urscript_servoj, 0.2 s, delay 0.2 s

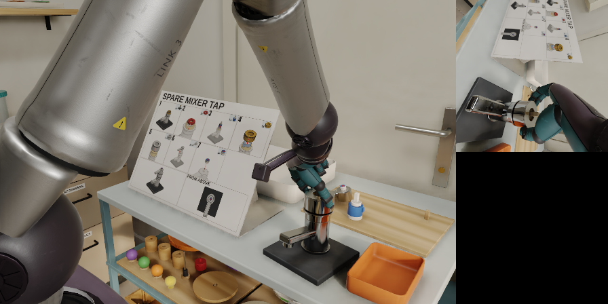R joints 37 34 34 109 69 10 -149, 599 -20 134, 44 -26 -86, 51 86 0, 52, tips 15 11 124, 24 78 125, 6 77 125, -10 40 58, -21 40 52. Torso joints 680. Base. Camera -39 -345 462, 71 62 -32, 66 -75 -1
servoj([0.6532, 0.5887, 0.5962, 1.9004, 1.1981, 0.1812, -2.6054])
rq_move(117)
set_thumb([0.015, 0.011, 0.124])
set_index([0.024, 0.078, 0.125])
set_middle([0.006, 0.077, 0.125])
set_ring([-0.010, 0.040, 0.058])
set_little([-0.021, 0.040, 0.052])
set_torso([0.680])
set_base([0.000, 0.000, 0.0000])

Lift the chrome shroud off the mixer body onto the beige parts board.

servoj([0.4964, 0.4379, 0.3949, 1.8561, 1.0159, 0.3334, -2.2988])
rq_move(158)
set_thumb([0.016, 0.028, 0.123])
set_index([0.023, 0.070, 0.124])
set_middle([0.006, 0.067, 0.123])
set_ring([-0.011, 0.042, 0.056])
set_little([-0.021, 0.041, 0.051])
set_base([0.000, 0.000, -0.0001])
